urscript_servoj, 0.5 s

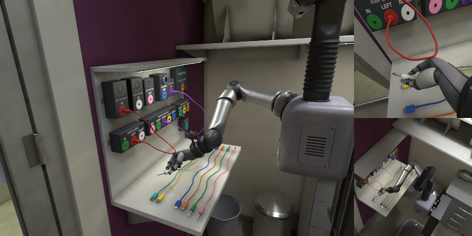R joints 102 32 58 124 21 58 1, 485 64 114, 31 77 -56, 83 -50 -24, 3, tips 12 28 105, 13 49 106, 6 38 55, -9 36 48. Torso joints 803. Base. Camera 143 675 534, 42 -86 -30, -90 -43 -4
servoj([1.7723, 0.5572, 1.0118, 2.1599, 0.3714, 1.0043, 0.0136])
rq_move(245)
set_thumb([0.012, 0.028, 0.105])
set_index([0.013, 0.049, 0.106])
set_middle([0.006, 0.038, 0.055])
set_ring([-0.009, 0.036, 0.048])
set_torso([0.803])
set_base([0.000, 0.000, 0.0000])

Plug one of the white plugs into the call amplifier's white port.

servoj([1.8390, 0.5406, 1.1631, 2.1651, 0.7746, 1.2783, 0.1607])
rq_move(255)
set_thumb([0.013, 0.038, 0.102])
set_index([0.015, 0.040, 0.103])
set_middle([0.005, 0.037, 0.055])
